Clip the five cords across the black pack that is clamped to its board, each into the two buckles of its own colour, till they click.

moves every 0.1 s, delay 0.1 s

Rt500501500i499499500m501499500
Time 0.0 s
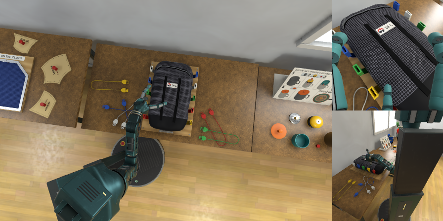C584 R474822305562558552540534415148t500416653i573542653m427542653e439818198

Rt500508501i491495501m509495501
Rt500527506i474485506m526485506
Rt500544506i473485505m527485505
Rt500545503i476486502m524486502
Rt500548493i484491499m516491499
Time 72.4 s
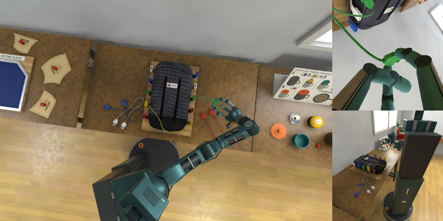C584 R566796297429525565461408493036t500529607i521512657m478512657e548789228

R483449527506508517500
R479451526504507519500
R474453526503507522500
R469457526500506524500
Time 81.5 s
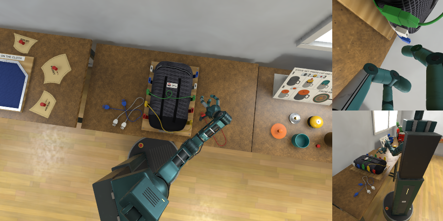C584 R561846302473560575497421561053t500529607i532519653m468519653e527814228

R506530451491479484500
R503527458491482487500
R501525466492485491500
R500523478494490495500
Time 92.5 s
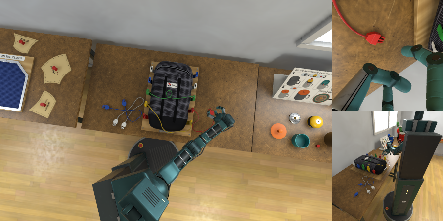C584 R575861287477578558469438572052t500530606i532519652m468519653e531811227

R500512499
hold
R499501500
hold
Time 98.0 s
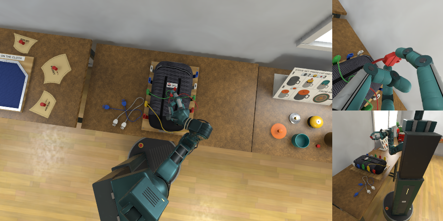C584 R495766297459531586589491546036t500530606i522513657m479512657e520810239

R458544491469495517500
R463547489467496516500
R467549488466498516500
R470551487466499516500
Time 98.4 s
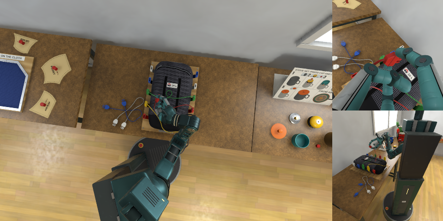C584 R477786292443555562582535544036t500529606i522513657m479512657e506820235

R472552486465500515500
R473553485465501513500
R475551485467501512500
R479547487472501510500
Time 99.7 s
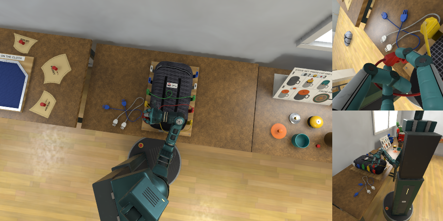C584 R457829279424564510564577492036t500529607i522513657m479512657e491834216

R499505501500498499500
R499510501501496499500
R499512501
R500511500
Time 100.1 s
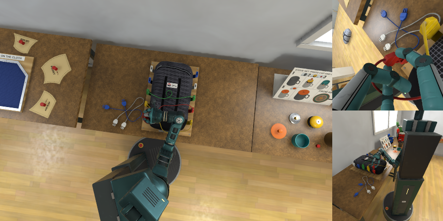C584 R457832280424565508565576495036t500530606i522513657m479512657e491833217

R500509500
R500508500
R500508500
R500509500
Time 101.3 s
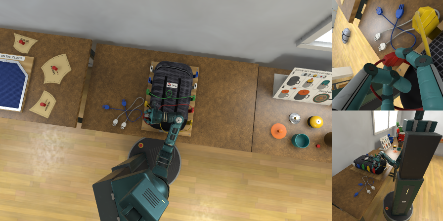C584 R456840280424564509564577495035t500530606i522513657m480512656e490834214

R499504501
R500501501
R500498501
R500497500
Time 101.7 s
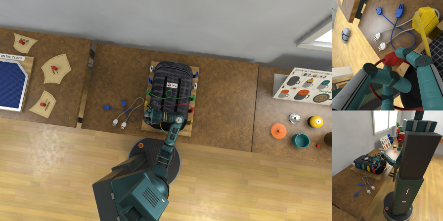C584 R456840280424565508565576494036t500529607i522513657m479512657e490834214

R501497500
hold
hold
Ri511506500m486508500
Ri517510500m483510500
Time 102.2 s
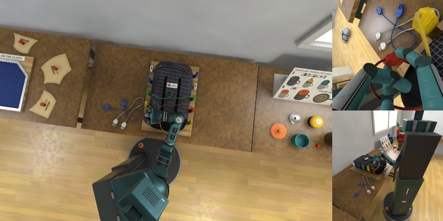C584 R456840280424565508565576494037t500530606i523513657m478513657e490834215

Ri517510499m484510499
Ri510506498m489506498
Ri499499497m500500497
Ri495497497m504498497
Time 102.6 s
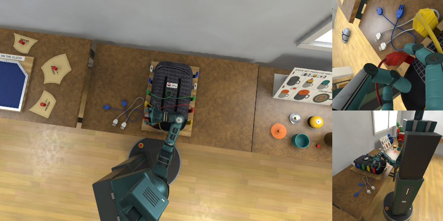C584 R457839280424565508565576495060t500529606i537521655m463521655e490834215

Ri495497498m505497498
Ri497498498
Rm501499499
hold
hold
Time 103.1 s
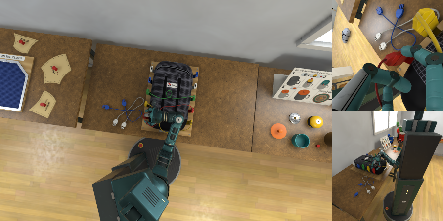C584 R457839280424565508565576495052t500529607i532518653m468518653e490834215

R510496503
R521491506500501500500
R531484509500502500500
R535478510500502500500
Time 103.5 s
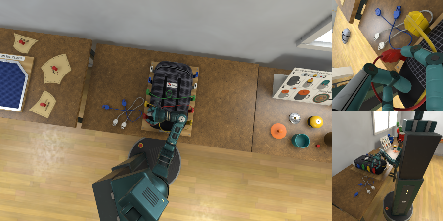C584 R465835282424565510564576494052t500530606i531518652m468518653e494832218

R527464508500502500500
R516451505
R508445502
R504445502
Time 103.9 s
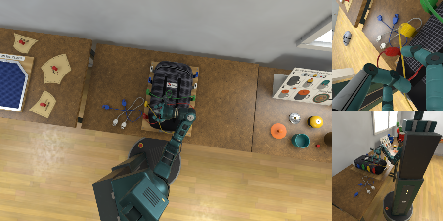C584 R473816285425565511564576492052t500529606i532518652m468518653e501826228

R503449502
R503457501
R503467500
R502475500
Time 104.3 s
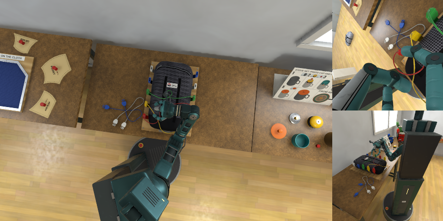C584 R475797285425565511565576492052t500530606i532518652m468518653e507819237

R500486500
R500496500
hold
hold
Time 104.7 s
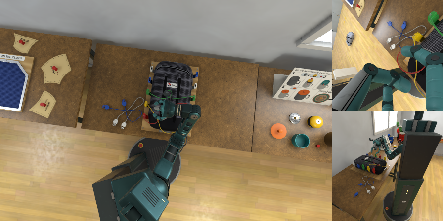C584 R475793285425565511564576492052t500529606i532518652m468518653e508817238

hold
hold
B501500504
B503500511
B505500520
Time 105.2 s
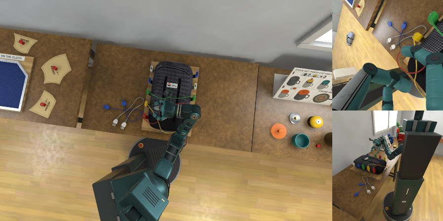C584 R474793285424565510564576493052t500529606i532518652m468518653e508818239

R500500501 B507500528
B510500535
B512500542
R500500500 B513501549
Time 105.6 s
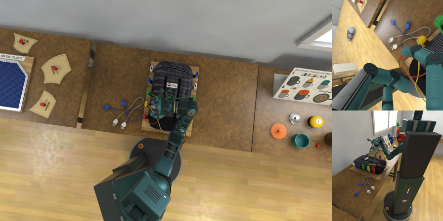C584 R468793287424565504565576499052t500530606i532518652m468518653e505817245

B515501556
B516501560
B518501565
B519501570
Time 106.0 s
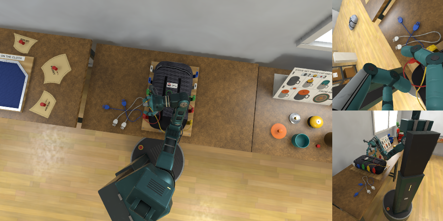C584 R456793289424565490564576510052t500529607i532518652m468518653e500818254

R500500500 B520501574
B521502577
R499500500 B522502580
B522502582
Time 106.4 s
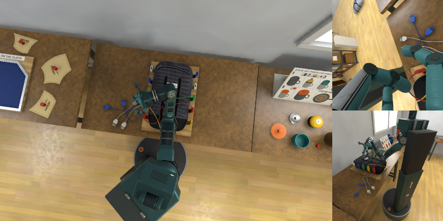C584 R440793289429565473560576524052t500530606i532518652m468518653e491818265

B522502581
B522502581
B522502580
B522502580
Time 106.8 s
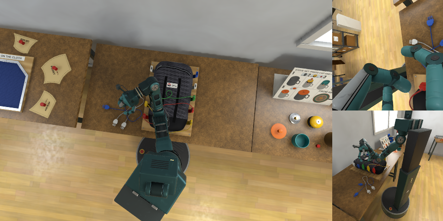C584 R424793284438565456552576539052t500529606i532518652m468518653e478818273

B521502577
B520502574
B519502570
B518502566
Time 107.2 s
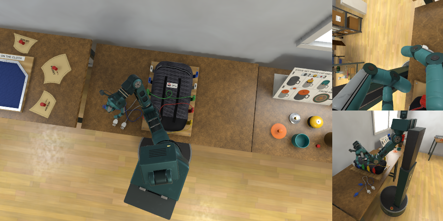C584 R409793276450565443542576550052t500530606i532518652m468518653e466818278

B517501561
B515501555
B513501550
R500500500 B512501544
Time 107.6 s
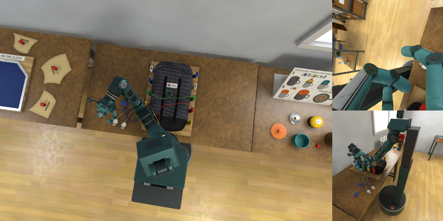C584 R400793268461565435532576556052t500530606i532518652m468518653e455818280

B510501537
B508501529
B505501521
R501500500 B503501514
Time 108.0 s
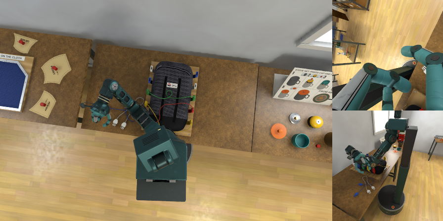C584 R395793263468565431526576559052t500529606i532518652m468518653e450818281

R501500500500501500500
hold
hold
R500498500 B500500500
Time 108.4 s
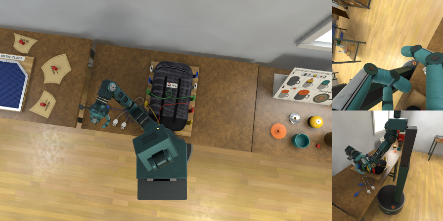C584 R395793262468565431525576560052t500530606i532518652m468518653e450818280

R500492500e500492500
R500484500e500483500
R500477500e499478501
R500475500e498477502
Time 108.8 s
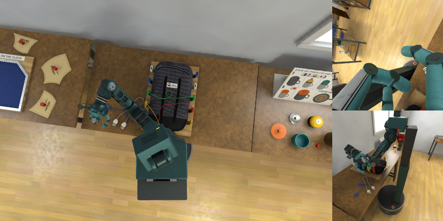C584 R395788262468565431525576560052t500529607i532518652m468518653e449812281

R500477500e499478501
R500481500e501480499
R501488500e503485497
hold
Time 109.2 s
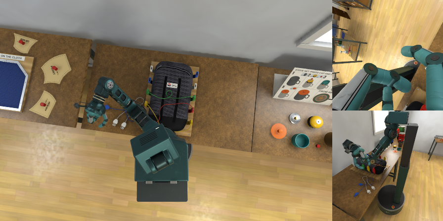C584 R395779262468565431525576560052t500530606i532518652m468518653e449803281

R500500500
hold
hold
hold
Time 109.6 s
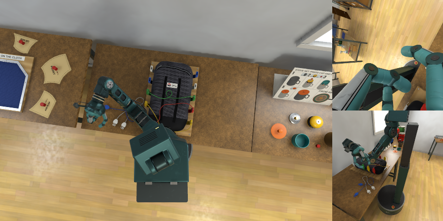C584 R395779262468565431525576560052t500529606i532518652m468518653e450803280

R498509498505499506500
R495521497511499514500
R491532496517499521500
R489540495522498525500
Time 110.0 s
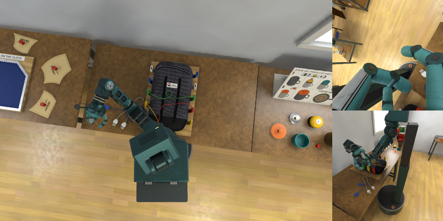C584 R393785261460567438514572568052t500530606i532518652m468518653e453807276

R489546495525497528500
R489549495527496530500
R491548496528495529500
R493546497528493527500
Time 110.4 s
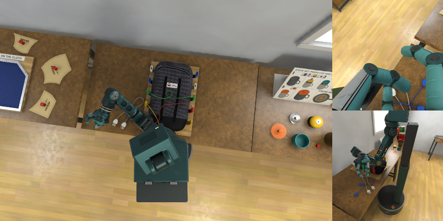C584 R387805260434563460485541590052t500530606i532518652m468518653e464817262

R495544499529491525500
R498542500530490523500
R500541502531488521500
R502539504532485519500
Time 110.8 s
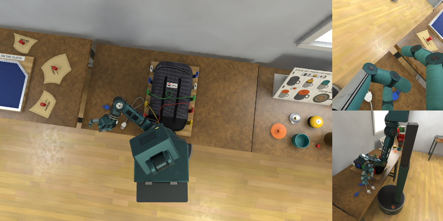C584 R385825260417549475466491594052t500529606i532518652m468518653e475822252

R505536506533481517500
R507534508533478516500
R508532510533475513500
R509530511532472510500
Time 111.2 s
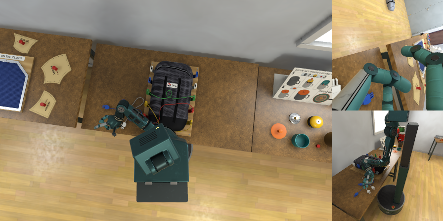C584 R388840263413540470451440563052t500530606i532518652m468518653e478823250

R511525512531470507500
R512522514530468505500
R513520515528467503500
R513517515527466501500
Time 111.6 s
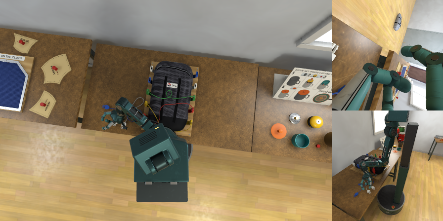C584 R393852268427548452443418504052t500529607i532518652m468518653e474821254

R512513515525465499500
R512511514523466497500
R510512512519471496500
R508513509514478496500
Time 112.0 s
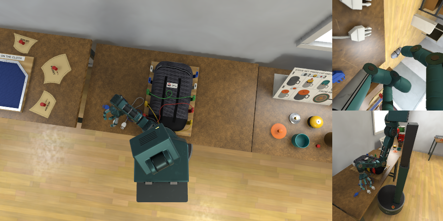C584 R399858274455568442455427449052t500530606i532518652m468518653e467819258

R505514506509486497500
R503514503505492498500
R502509501
R501503500501499500500
